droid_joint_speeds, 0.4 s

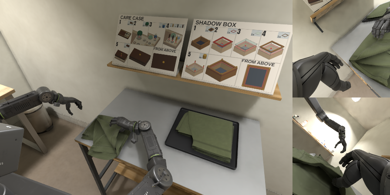R joints 57 21 -59 61 138 -54 -87, 591 31 59, 6 73 -68, 5 68 73, 42, tips 12 12 104, 18 66 105, 3 66 105, -11 67 102, -23 68 92. L joints 97 62 -95 91 94 -50 11, 596 279 131, -1 -15 -99, -94 35 -5, 48, tips 12 -9 104, 18 -69 105, 3 -70 105, -10 -70 102, -23 -72 92. Torso joints 620. Base. Camera 17 -374 782, 75 26 -60, 30 -95 -3

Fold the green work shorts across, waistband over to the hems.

[0.00, 0.00, 0.01, -0.01, 0.00, -0.01, -0.01, 0.64, 0.001, 0.015, 0.000, 0.000, -0.013, 0.000, 0.000, -0.011, 0.000, -0.001, -0.012, 0.000, 0.000, -0.017, 0.000, 0.00, 0.00, 0.00, 0.00, 0.00, 0.00, 0.00, 0.41, 0.000, 0.000, 0.000, 0.000, 0.000, 0.000, 0.000, 0.000, 0.000, 0.000, 0.000, 0.000, 0.000, 0.000, 0.000, 0.000, 0.000, 0.000, 0.000]
